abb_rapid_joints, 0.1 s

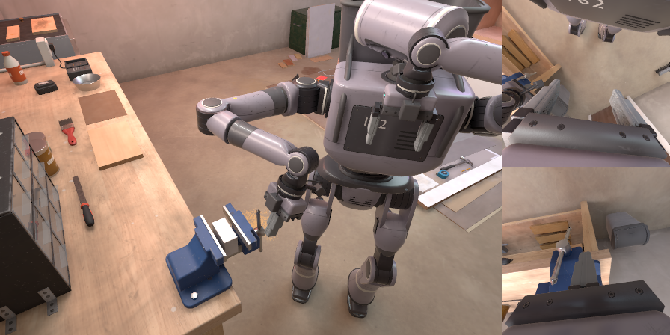R joints 93 52 -93 120 -109 97 -69, 431 -264 100, 27 -25 -93, 69 72 0, 0. L joints 128 7 -82 95 -50 98 -86, 279 -18 321, 0 0 -100, 0 100 0, 94. Torso joints 391. Camera 920 -180 729, -74 -20 -65, -26 97 -1
T_ROB_R: MoveAbsJ [92.9,51.8,-92.5,120.1,-108.6,96.5,-68.9], vmax, fine, tool0;
T_ROB_R: g_MoveTo 0.0;
T_ROB_L: MoveAbsJ [128.5,6.6,-81.7,94.6,-50.5,97.6,-86.3], vmax, fine, tool0;
T_ROB_L: g_MoveTo 94.0;
Set_torso [390.7];

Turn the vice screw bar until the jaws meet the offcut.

T_ROB_R: MoveAbsJ [94.2,62.7,-91.4,129.5,-107.3,97.7,-70.9], vmax, fine, tool0;
